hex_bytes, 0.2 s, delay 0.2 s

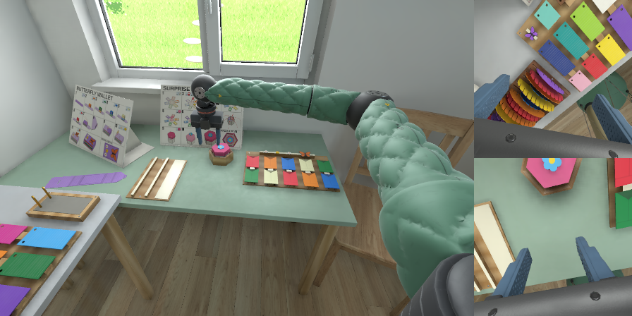R -106 458 713, 0 100 0, 100 0 -10, 59. L -711 248 -8, 0 100 0, 90 0 43, 110. Head -25 37. Camera 627, 0 60 80, 100 0 0

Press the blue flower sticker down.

done
